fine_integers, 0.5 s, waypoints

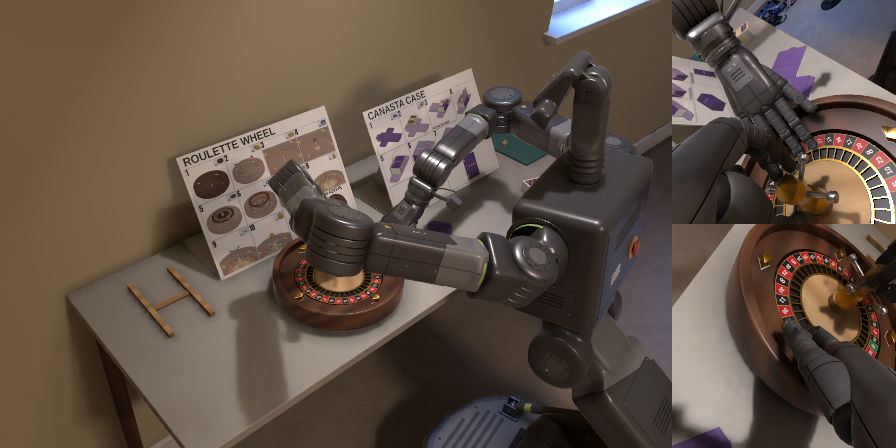R 387 28 819, -6 -15 -99, 38 91 -17, 29, tips 56 104 75, 27 143 97, 4 153 103, -18 145 97, -40 123 85. L 465 185 902, -1 1 -100, 36 93 1, 36, tips 15 -21 125, 24 -72 126, 6 -72 125, -10 -40 66, -21 -39 60. Base. Camera -211 1104 1824, 48 -64 -60, -80 -60 1
38746,2783,81861,-6097,-30382,2563,2928,5576,10368,7467,2682,14333,9694,439,15258,10340,-1767,14515,9732,-3974,12290,8513,46544,18484,90219,-5787,-30805,-133,3584,1489,-2141,12455,2410,-7245,12561,640,-7205,12496,-1014,-4046,6596,-2117,-3929,5961,0,0,0

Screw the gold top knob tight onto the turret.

38724,2761,81788,-6087,-30358,2652,2875,5599,10383,7463,2686,14363,9719,421,15436,10064,-1772,14496,9754,-3973,12248,8540,46487,18401,90360,5398,-30978,26,3611,1500,-2132,12457,2341,-7296,12557,638,-7211,12493,-1018,-4044,6608,-2151,-3932,5893,-11,-14,-1
